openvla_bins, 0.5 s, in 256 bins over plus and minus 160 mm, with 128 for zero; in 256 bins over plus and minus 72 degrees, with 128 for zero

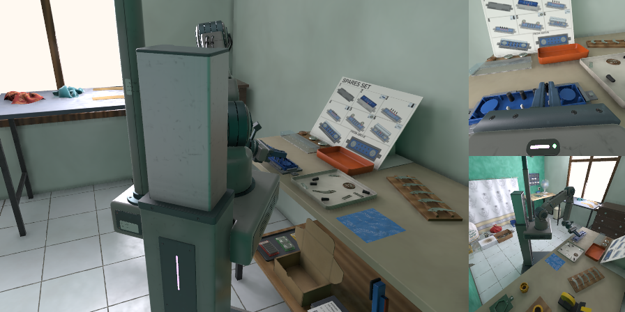R 181 -7 1254, 90 16 41, 32 39 -86, 7. Base. Camera 533, 2 -92 -40

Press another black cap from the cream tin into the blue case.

128 141 133 128 128 128 16 128 128 128
